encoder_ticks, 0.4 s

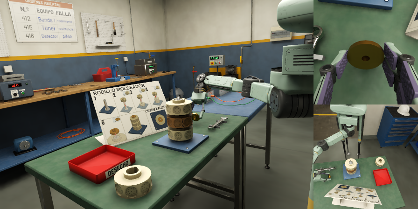R joints 49 87 -83 44 -57 110 -108, 783 -162 858, -25 63 -73, 93 36 0, 56. Torso joints 619. Base. Camera -29 759 1213, 77 -60 -22, -63 -77 -8
2606,3039,1108,2550,1400,3300,816,56,619,0,0,2048

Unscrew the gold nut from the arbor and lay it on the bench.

2621,2982,1154,2462,1480,3305,865,47,619,0,0,2048
